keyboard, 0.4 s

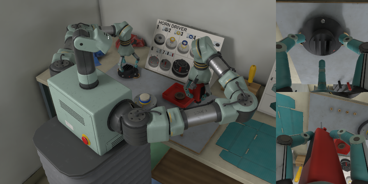R 213 933 1073, -1 100 -1, -57 0 82, 41, tips 0 -28 144, 26 13 145, -25 13 145. L -119 1119 1572, 0 100 0, 100 0 -9, 83, tips 0 50 147, 43 -25 147, -43 -25 146. Base. Camera 1986, -3 64 76, 100 5 0

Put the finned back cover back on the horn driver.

R> x15 L> f7
